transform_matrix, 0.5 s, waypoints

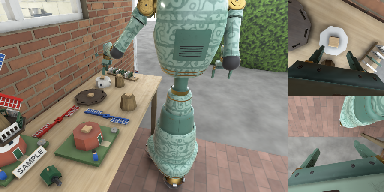R 133 -320 887, -1 0 -100, 0 100 0, 110. L 259 609 866, 3 25 -97, 100 -7 1, 72. Base. Camera -1036 196 1402, 86 5 -51, 6 -100 -1
right matrix: -1.000 -0.002 -0.007 0.133 -0.002 1.000 0.004 -0.320 0.007 0.004 -1.000 0.887; gripper: 0.110
left matrix: 0.062 0.998 0.025 0.259 0.965 -0.067 0.252 0.609 0.254 0.009 -0.967 0.866; gripper: 0.072
base: 0.000 0.000 0.000

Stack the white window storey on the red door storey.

right matrix: -1.000 -0.002 -0.007 0.134 -0.002 1.000 0.005 -0.320 0.007 0.005 -1.000 0.887
left matrix: 0.021 1.000 0.009 0.250 0.966 -0.022 0.258 0.635 0.258 0.003 -0.966 0.816
